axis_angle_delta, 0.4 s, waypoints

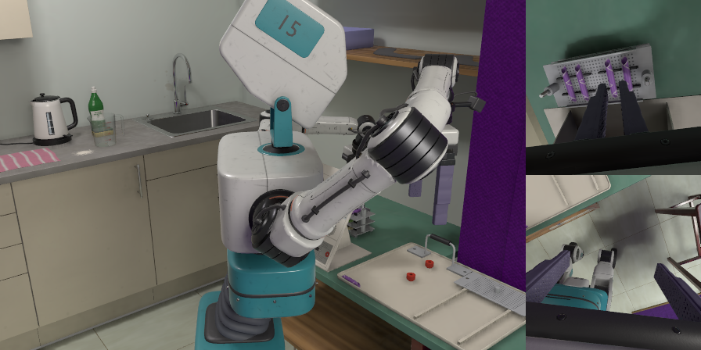R 342 -147 406, 0 0 -100, 0 -100 0, 128. L 370 589 129, -9 17 -98, 48 -86 -19, 18. Base. Camera -27 -1095 821, 5 94 -34, 100 -6 -2

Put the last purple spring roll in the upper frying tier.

right position: 0.0 0.0 0.0
left position: 4.1 -8.3 1.4; rotation: -0.27 -0.10 -0.96 19.3
base: 0.0 0.0 0.0
